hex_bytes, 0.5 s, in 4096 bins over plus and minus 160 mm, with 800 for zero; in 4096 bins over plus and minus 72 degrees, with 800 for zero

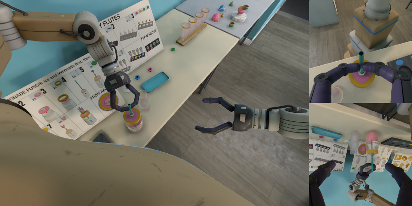R 176 453 195, -81 50 32, -37 0 -93, 99, tips 0 -58 146, 0 57 146. L -92 474 224, 37 69 -62, -84 -4 -55, 2, tips 0 11 130, 0 -8 130. Base. Camera 662, 0 88 47, 100 0 0

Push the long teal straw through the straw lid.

80080080080080080036F8008008008008008007E5806821800800800FFF800800800800800800800800800
